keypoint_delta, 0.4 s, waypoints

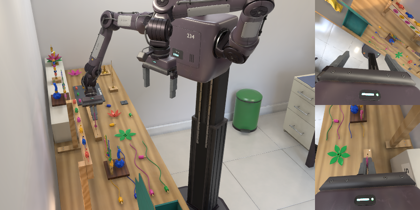R -342 977 1550, 20 77 -61, -95 -1 -32, 4. L 7 524 1021, 0 100 0, -73 0 68, 110. Base. Camera 1083, 0 50 87, 100 0 0

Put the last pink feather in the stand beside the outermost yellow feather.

R512469498494499498503499501 L501500500499499500499500500 B501500500
